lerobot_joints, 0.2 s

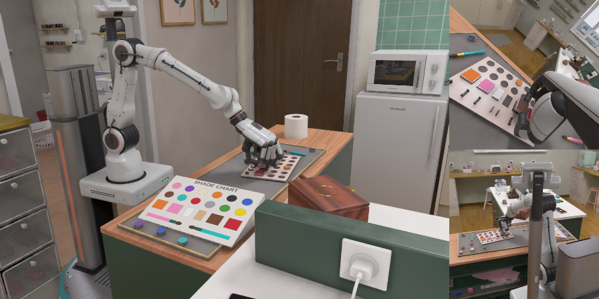R joints -3 9 110 -6 28 -9, 664 59 28, 0 0 -100, 100 7 0, 15, tips 24 41 154, 25 90 156, 9 64 89, -15 61 79, -31 59 72. Torso joints 330. Base. Camera 1099 -1121 535, -42 85 -33, 90 43 -4
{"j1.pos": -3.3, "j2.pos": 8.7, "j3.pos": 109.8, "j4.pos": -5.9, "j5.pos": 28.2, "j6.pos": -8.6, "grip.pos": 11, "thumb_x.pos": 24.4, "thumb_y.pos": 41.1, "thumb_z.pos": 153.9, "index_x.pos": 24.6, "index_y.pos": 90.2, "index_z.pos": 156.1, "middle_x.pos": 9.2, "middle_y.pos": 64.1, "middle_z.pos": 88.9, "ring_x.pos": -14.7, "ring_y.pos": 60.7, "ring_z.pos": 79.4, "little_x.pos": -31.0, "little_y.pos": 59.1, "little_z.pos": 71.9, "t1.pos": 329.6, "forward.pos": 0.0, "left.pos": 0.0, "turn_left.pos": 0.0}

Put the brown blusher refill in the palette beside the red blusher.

{"j1.pos": -3.4, "j2.pos": 8.8, "j3.pos": 109.8, "j4.pos": -6.5, "j5.pos": 28.0, "j6.pos": -7.7, "grip.pos": 0, "thumb_x.pos": 25.0, "thumb_y.pos": 46.6, "thumb_z.pos": 152.0, "index_x.pos": 25.6, "index_y.pos": 83.5, "index_z.pos": 153.6, "middle_x.pos": 9.3, "middle_y.pos": 64.2, "middle_z.pos": 88.8, "ring_x.pos": -14.6, "ring_y.pos": 60.4, "ring_z.pos": 79.5, "little_x.pos": -30.1, "little_y.pos": 58.6, "little_z.pos": 72.4, "t1.pos": 329.5, "forward.pos": 0.0, "left.pos": 0.0, "turn_left.pos": 0.0}
